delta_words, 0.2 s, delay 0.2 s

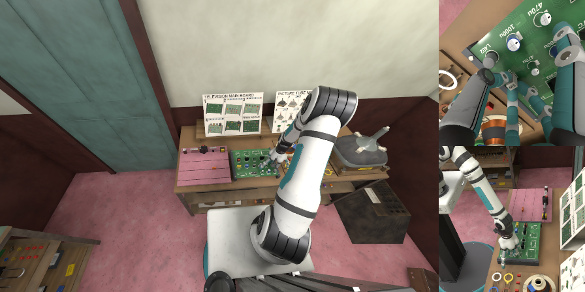R 358 846 501, 0 100 1, -6 -1 100, 12, tips 0 -14 147, 89 -29 145, 8 12 147, -7 12 147, -89 -29 145. Base. Camera 910, 0 79 61, 100 0 0

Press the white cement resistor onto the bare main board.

R left 1 up 19 open 10t500494499i507498496m505506499r495506499l493497496
